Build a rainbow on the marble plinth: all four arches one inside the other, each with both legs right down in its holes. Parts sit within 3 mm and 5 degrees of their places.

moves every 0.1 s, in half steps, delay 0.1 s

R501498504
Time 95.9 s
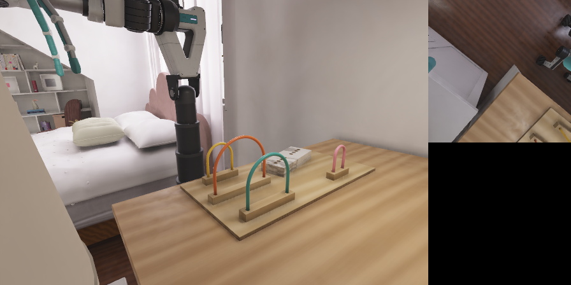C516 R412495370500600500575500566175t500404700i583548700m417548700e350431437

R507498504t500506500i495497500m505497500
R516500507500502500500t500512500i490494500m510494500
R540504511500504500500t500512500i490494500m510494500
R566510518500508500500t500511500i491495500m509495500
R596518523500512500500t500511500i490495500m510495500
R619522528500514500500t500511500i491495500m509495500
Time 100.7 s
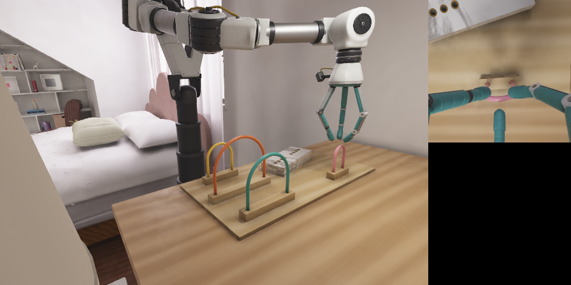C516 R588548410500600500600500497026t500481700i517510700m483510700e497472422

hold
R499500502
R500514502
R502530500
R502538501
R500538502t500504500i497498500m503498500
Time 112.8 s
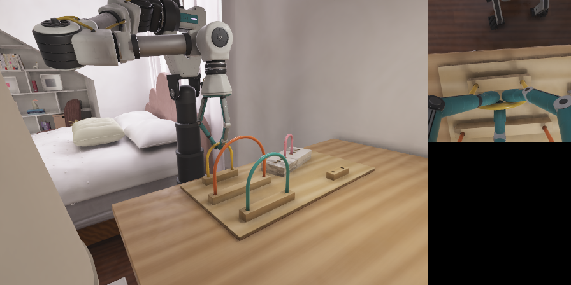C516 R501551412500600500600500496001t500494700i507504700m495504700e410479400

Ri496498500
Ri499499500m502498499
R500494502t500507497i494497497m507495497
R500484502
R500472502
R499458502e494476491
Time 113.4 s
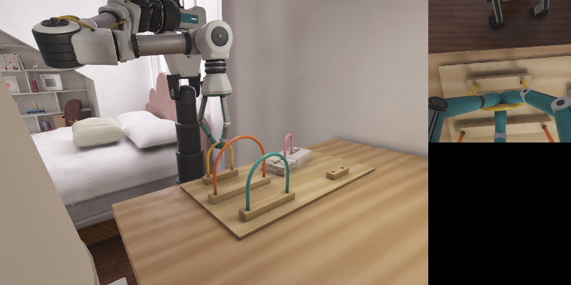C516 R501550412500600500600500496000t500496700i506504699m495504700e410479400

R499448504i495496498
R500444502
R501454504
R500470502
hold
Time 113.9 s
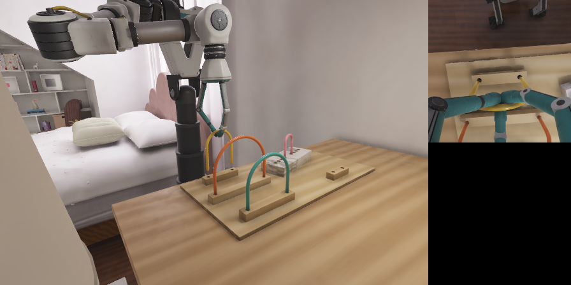C516 R501540412500600500600500496000t500496700i506504699m495504700e411474398

hold
hold
hold
R501488504
R504480507
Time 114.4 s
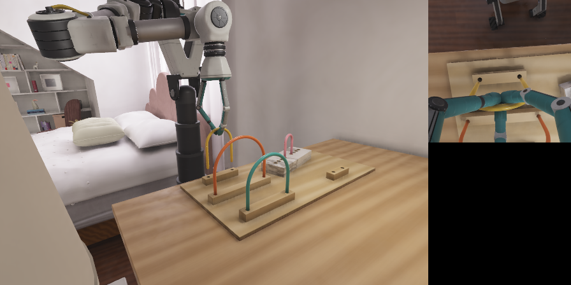C516 R501540412500600500600500496000t500496700i506504699m495504700e411474398

R511472512
R518470516498498500500
R529470526500496500500
R539472536500494500500
R554472545500492500500
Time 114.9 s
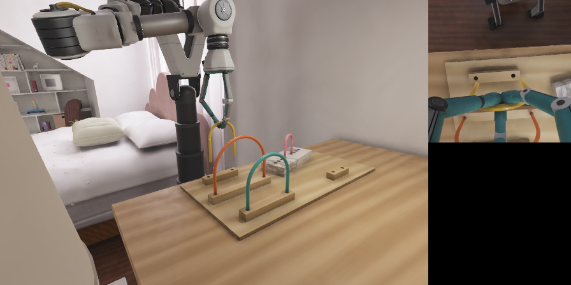C516 R504535415500600500600500497000t500496700i506504699m495504700e414473397

R568474554500492500500
R582478561500490500500e595506494
R593480565500488500500e607486492
R601486565500488500500e614480496
R607488563500486498500e615480502
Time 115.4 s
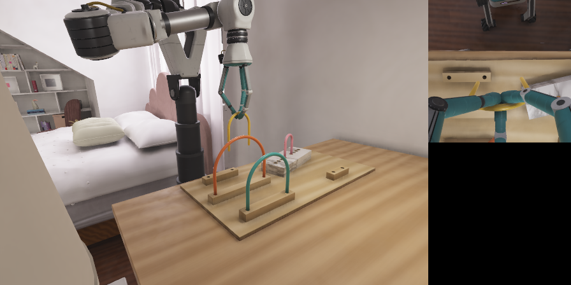C516 R521530427500600500600500505000t500496700i506504699m495504700e437473395

R610494559500488498500e616470506
R611500552500488498500e612474513
R608506541500488498500e603482519
R602512532500490498500
R593518520500492498500
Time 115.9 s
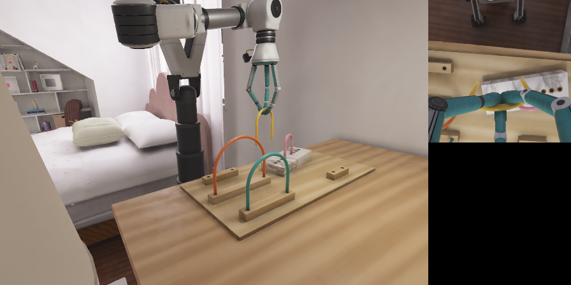C516 R541531436500600500599500513000t500496700i506504699m495504700e457469397

R582522510500492498500
R568526501
R556530493
R541532491500498498500
R528532489
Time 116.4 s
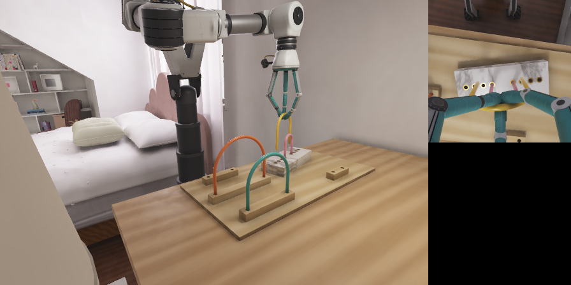C516 R557537437500600500598500517000t500496700i506504699m495504700e472471404

R517526494
R510520498
R504512499498498500500
hold
hold
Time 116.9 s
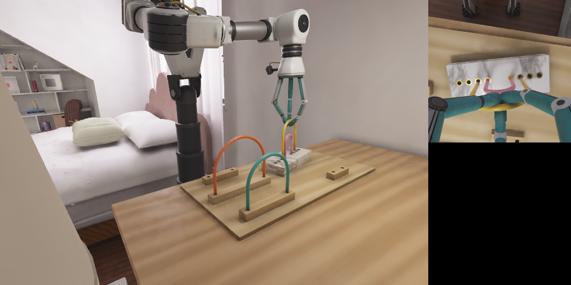C516 R560541435500600500598500518000t500496700i506504699m495504700e473473405

hold
hold
hold
R501500504
R501502504
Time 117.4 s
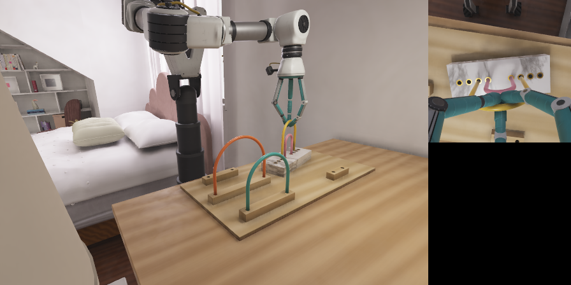C516 R560541435500600500598500519000t500496700i506504699m495504700e473473405

R501504504
R500504502
R500506502
R500508502500502500500
R501510504
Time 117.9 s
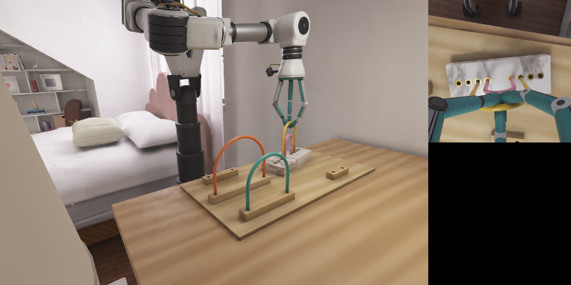C516 R560543435500600500598500518000t500496700i506504699m495504700e473473405

R501510504
hold
hold
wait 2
R499504502
R499508502
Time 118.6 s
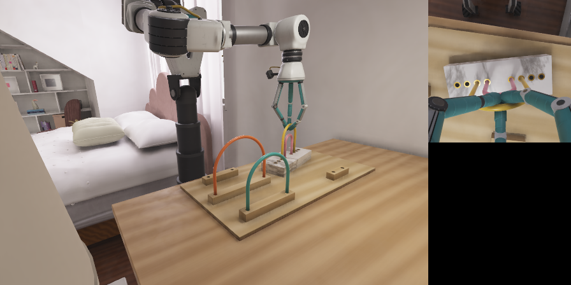C516 R560544435500600500598500518000t500496700i506504699m495504700e473475406

R497512503
R499512502
R499510504
R499508504
Rt500501499i498499499m503497498
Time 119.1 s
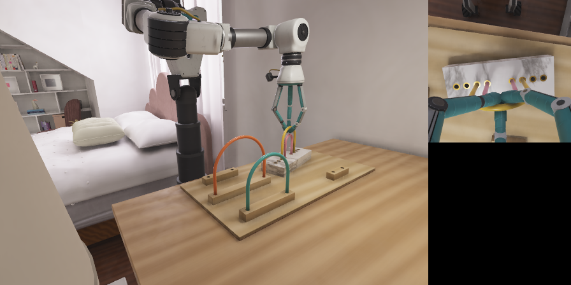C516 R560547435500600500598500518000t500496700i506504699m495504700e473476406

Rt500493500i504502500m496501499
Rt500488500i508504500m491504499
Rt500489500i508504500m491505500
Ri505503500
hold
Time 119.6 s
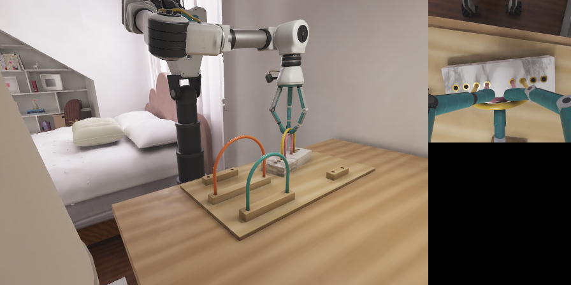C516 R559548436500600500598500518019t500484700i514508699m487508699e473476406

Rm499500500
hold
hold
hold
hold
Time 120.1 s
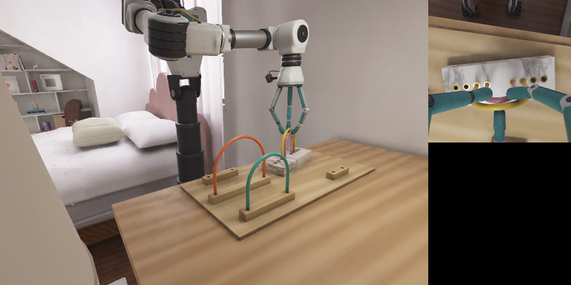C516 R559548436500600500598500518021t500483699i515508699m485508700e473476406

hold
hold
R499496502
R499492502
R499486504
R499480504
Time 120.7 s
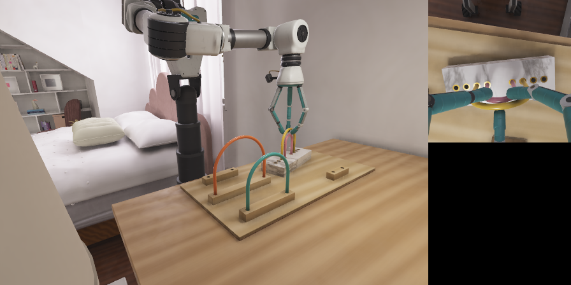C516 R559547435500600500598500518021t500483699i515508699m485508700e472476406

R501472504
R500466502t500498500i502501500m498501500
R500462498
R496460493t500498500i502501500
R487460478500502500500
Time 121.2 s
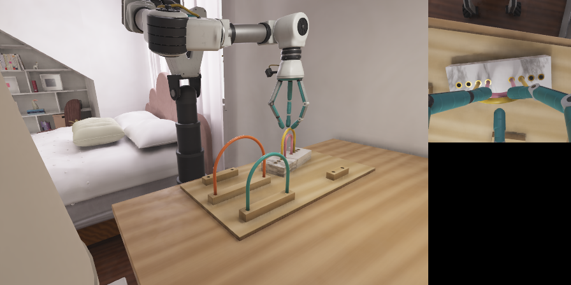C516 R559541435500600500598500518025t500481699i516509699m484509700e473473405

R479460462500504500500
R467460436500506500500e452470470
R455460414500508500500
R447464397500510500500
R444468390500510500500
